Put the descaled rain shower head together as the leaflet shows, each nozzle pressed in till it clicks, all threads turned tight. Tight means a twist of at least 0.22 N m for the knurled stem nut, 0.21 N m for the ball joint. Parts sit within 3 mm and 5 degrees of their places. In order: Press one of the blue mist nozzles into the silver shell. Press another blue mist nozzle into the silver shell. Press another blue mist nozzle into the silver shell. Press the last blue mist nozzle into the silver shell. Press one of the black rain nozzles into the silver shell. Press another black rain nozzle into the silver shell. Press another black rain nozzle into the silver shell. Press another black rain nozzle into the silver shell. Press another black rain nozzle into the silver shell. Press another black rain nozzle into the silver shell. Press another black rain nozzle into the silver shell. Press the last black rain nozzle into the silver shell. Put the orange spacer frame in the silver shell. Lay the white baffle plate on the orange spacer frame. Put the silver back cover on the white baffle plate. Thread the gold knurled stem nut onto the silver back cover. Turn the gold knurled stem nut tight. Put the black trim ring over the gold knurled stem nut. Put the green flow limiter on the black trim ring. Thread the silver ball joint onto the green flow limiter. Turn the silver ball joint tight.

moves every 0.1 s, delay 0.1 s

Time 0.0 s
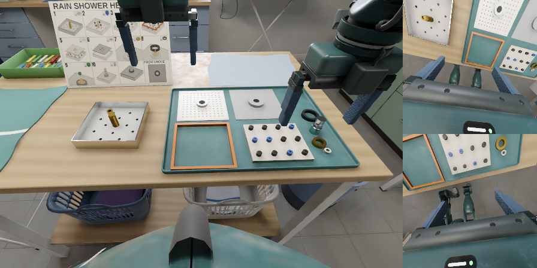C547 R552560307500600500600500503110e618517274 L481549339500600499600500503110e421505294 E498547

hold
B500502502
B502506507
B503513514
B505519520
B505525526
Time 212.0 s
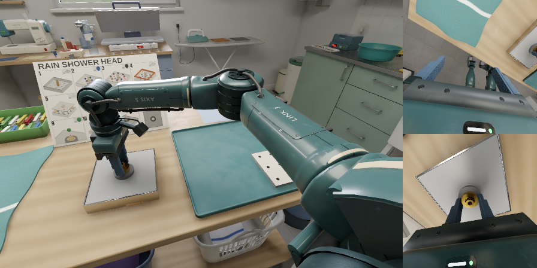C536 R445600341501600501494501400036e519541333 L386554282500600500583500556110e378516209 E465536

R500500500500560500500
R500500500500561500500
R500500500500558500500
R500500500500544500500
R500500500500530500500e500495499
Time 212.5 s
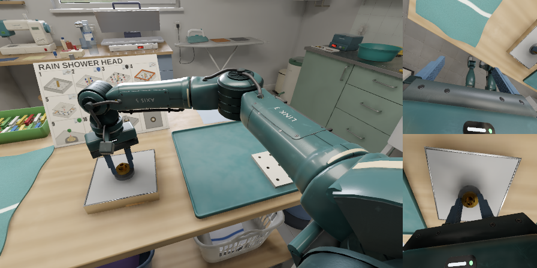C536 R445601341501600501411501455036e519542333 L386555282500600500583500556110e378517209 E465536

R500500500500521500500
R500500500501520500500
R500500500500520500500
R500500500500522500500
R500500500500535500500
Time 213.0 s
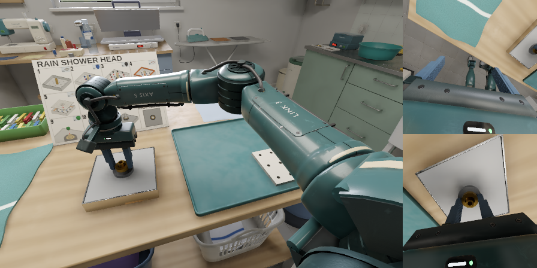C536 R445599341501600501400501493036e518538333 L386552282500600500583500556110e378516210 E465536

R500500500500550500500
R500500500500558500500
R500500500500560500500
R500500500500560500500
R500500500500557500511
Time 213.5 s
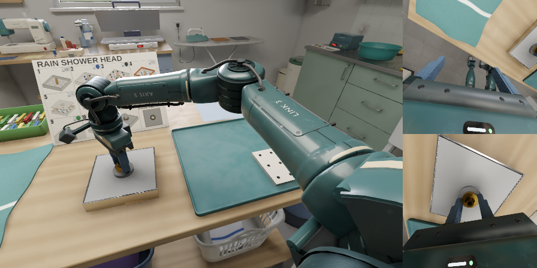C536 R445599341501600501434500575036e518537333 L386552282500600500583500556110e378516210 E465536

R500500500500536500500
R500500500500514500500
hold
R500500500500496500500
R500500500500476500500
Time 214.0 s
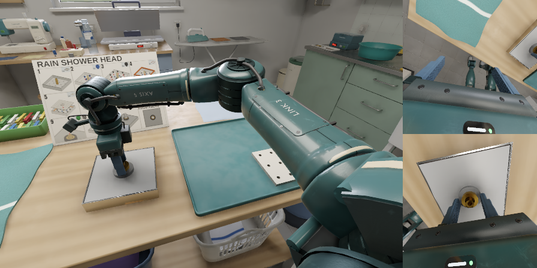C536 R445599341501600501471499596047e518537333 L386552282500600500583500556110e378516210 E465536

R500500500500454500500
R500500500500442500500
R500500500500440500500
R500500500500440500500
R500500500500440500500
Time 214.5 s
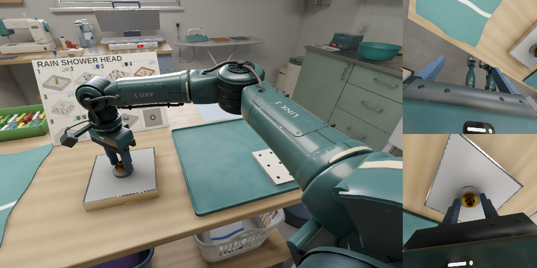C536 R445599341501600501409500541047e518538333 L386552282500600500583500556110e378516210 E465536

R500500500500440500500
R500500500500440500500
R500500500500440500500e500498500
R500500500500440500500
R500500500500440500500
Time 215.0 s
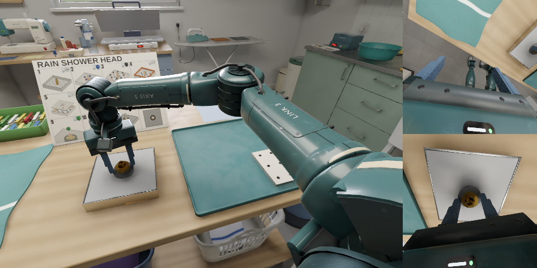C536 R445600341501600501420501439047e518540333 L386553282500600500583500556110e378517209 E465536

R500501500500440500500
R500500500500440500500
R500500500500440500500
R500500500500440500500
R500500500500440500500
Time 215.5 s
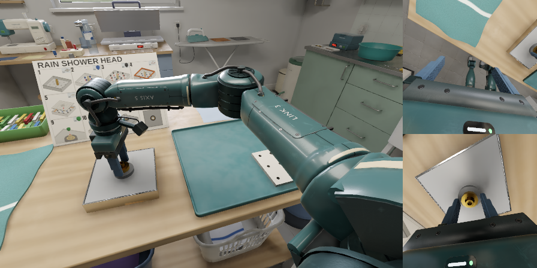C536 R445600341501600501515501401047e519541333 L386553282500600500583500556110e378517209 E465536

R500500500500440500500
R500500500500440500500
R500500500500440500500
R500500500500441500500
R500500500500440500500
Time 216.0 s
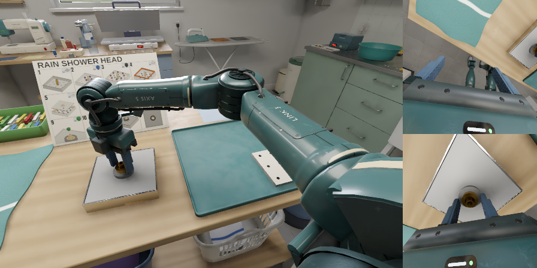C536 R445600341500600502594500467047e519542333 L386553282500600500583500556110e378517209 E465536

R500500500500440500500
R500500500500440500500
R500500500500440499500
R500500500500440499500e499496499
R500500500500444500460
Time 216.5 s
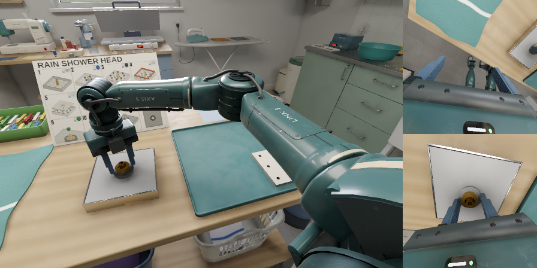C536 R445600341501600501574499567047e519543333 L386553282500600500583500556110e378517209 E465536

R500499500500464500460
R500500500500486500460
R500500500500498500490
R500500500500500500490
R500500500500500500490
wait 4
R500500500500524500500
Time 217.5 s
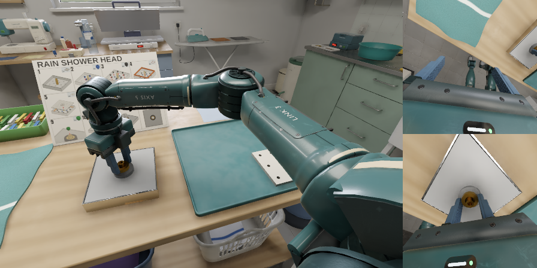C536 R445599341500600501540499592036e519541333 L386552282500600500583500556110e378516210 E465536

R500501500500548500500
R500501500500559500500
R500501500500559500500
R500501500500560500500
R500501500500560500500
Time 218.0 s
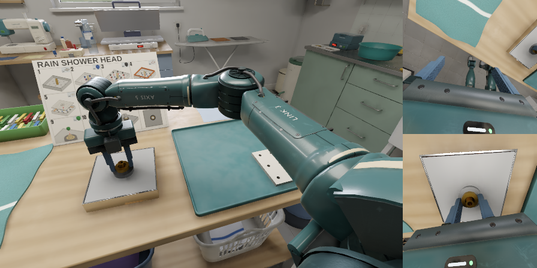C536 R445599341500600501595499530036e519541333 L386552282500600500583500556110e378516210 E465536

R500501500500560500500
R500501500500561500500
R500501500500560500500
R500501500500559500500
R500501500500560500500
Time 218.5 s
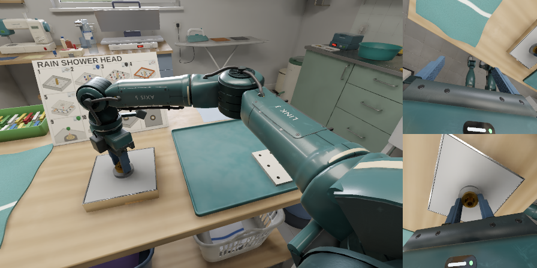C536 R445599341500600501572501431036e519541333 L386552282500600500583500556110e378516210 E465536

R500501500500561500500
R500500500500560500500
R500500500500560500500
R500500500500560500500e501496500
R500500500500560500500
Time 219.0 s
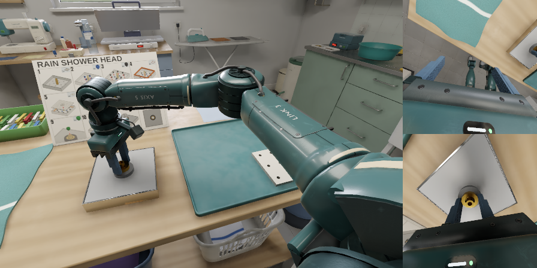C536 R445600341500600501473501404036e519541333 L386553282500600500583500556110e378516209 E465536

R500500500500560500500
R500500500500560500500
R500500500500559500500
R500500500500560500500
R500500500500560500500
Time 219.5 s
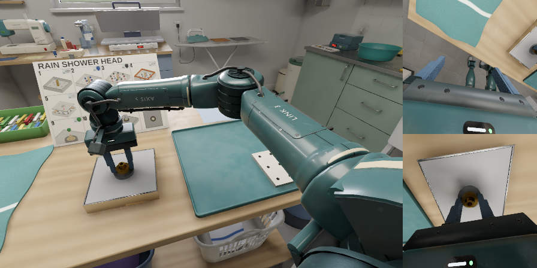C536 R445601341501600501403501478036e519541333 L386554282500600500583500556110e378517209 E465536

R500500500500560500500e500494499
R500500500500560500500
R500500500500561500500
R500500500500561500500
R500500500500556500510
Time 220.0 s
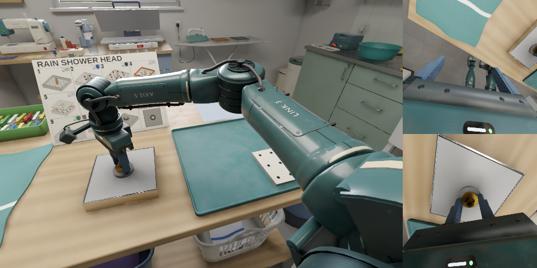C536 R445600341500600501434500575036e518538333 L386552282500600500583500556110e378516209 E465536

R500500500500536500500
hold
hold
R500500500501496500500
R500500500501477500500
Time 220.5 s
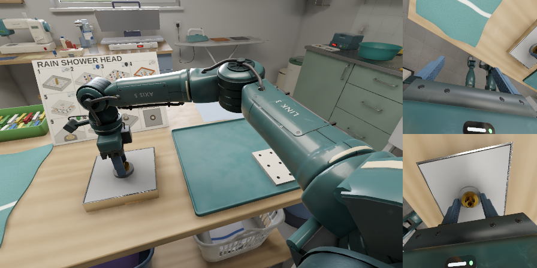C536 R446600341500600501471499596046e518537333 L386552282500600500583500556110e378516210 E465536

R500500500500456500500
R500500500499445500500
R500500500500443500500
R500500500500442500500
R500500500500442500500
